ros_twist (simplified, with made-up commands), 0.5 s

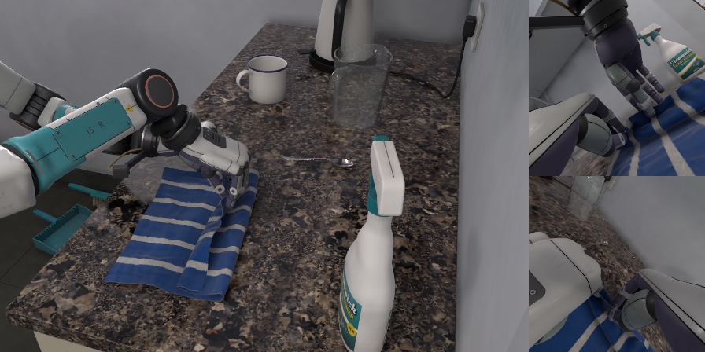R 615 169 43, 4 1 -100, 95 30 4, 0, tips 15 42 123, 21 54 121, 3 49 124, -13 48 120, -28 50 106. L 601 233 38, 72 5 -69, -69 -10 -72, 0, tips 16 -41 123, 22 -54 121, 4 -51 123, -12 -48 120, -28 -50 106. Camera 815 -490 574, -17 79 -59, 98 21 1

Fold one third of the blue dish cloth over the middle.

right_twist: {linear: {x: -0.006, y: 0.001, z: 0.082}, angular: {x: 0.00, y: 0.00, z: 0.00}}
right_gripper: {position: 0.000}
right_thumb: {thumb_x: 0.000, thumb_y: 0.000, thumb_z: 0.000}
right_index: {index_x: 0.000, index_y: 0.000, index_z: 0.000}
right_middle: {middle_x: 0.000, middle_y: 0.000, middle_z: 0.000}
right_ring: {ring_x: 0.000, ring_y: 0.000, ring_z: 0.000}
right_little: {little_x: 0.000, little_y: 0.000, little_z: 0.000}
left_twist: {linear: {x: 0.024, y: 0.002, z: 0.026}, angular: {x: -0.01, y: 0.24, z: 0.00}}
left_gripper: {position: 0.000}
left_thumb: {thumb_x: 0.000, thumb_y: 0.000, thumb_z: 0.000}
left_index: {index_x: 0.000, index_y: 0.000, index_z: 0.000}
left_middle: {middle_x: 0.000, middle_y: 0.000, middle_z: 0.000}
left_ring: {ring_x: 0.000, ring_y: 0.000, ring_z: 0.000}
left_little: {little_x: 0.000, little_y: 0.000, little_z: 0.000}
